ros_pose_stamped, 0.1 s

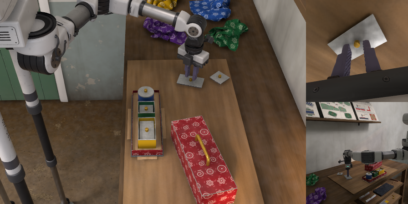R 731 233 48, -1 0 -100, 79 -62 0, 23. Base. Camera 553 -949 1037, 2 72 -69, 100 -2 0
pose: {position: {x: 0.7311, y: 0.2332, z: 0.0478}, orientation: {x: -0.899, y: -0.438, z: 0.004, w: 0.000}}
gripper: {position: 0.0226}
base: {forward: 0.0000, left: 0.0000, turn_left: 0.000}

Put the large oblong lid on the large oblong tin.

pose: {position: {x: 0.7313, y: 0.2332, z: 0.0368}, orientation: {x: -0.899, y: -0.438, z: 0.003, w: 0.000}}
base: {forward: -0.0001, left: 0.0001, turn_left: 0.000}
